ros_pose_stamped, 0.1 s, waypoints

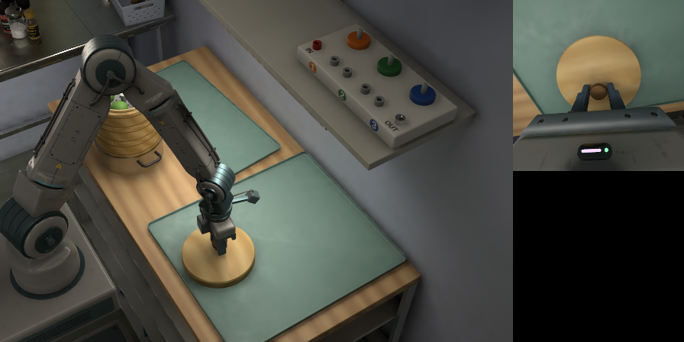R 438 -110 59, 1 1 -100, -13 -99 -1, 33. Base. Camera -55 -1014 1442, 37 56 -74, 85 -53 2
pose: {position: {x: 0.4377, y: -0.1097, z: 0.0590}, orientation: {x: -0.998, y: 0.066, z: -0.002, w: 0.003}}
gripper: {position: 0.0331}
base: {forward: 0.0000, left: 0.0000, turn_left: 0.000}

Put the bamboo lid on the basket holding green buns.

pose: {position: {x: 0.4378, y: -0.1097, z: 0.0593}, orientation: {x: -0.998, y: 0.067, z: -0.005, w: 0.003}}
gripper: {position: 0.0001}
base: {forward: 0.0003, left: 0.0000, turn_left: -0.001}
